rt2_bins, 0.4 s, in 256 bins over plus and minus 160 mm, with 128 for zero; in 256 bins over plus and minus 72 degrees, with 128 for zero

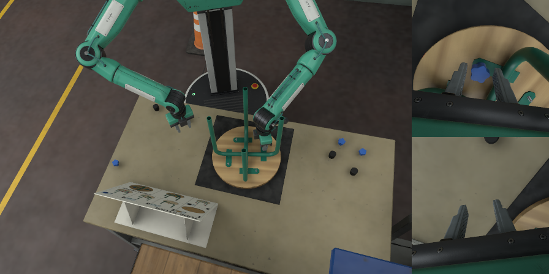R 516 -203 118, 0 0 -100, -34 94 0, 42. L 611 145 50, 1 1 -100, 100 4 1, 42. Base. Camera 1319 -6 1431, -49 -7 -87, 7 99 -12

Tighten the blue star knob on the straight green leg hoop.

0 128 128 128 128 128 128 159 128 127 128 128 128 134 212 128 128 128
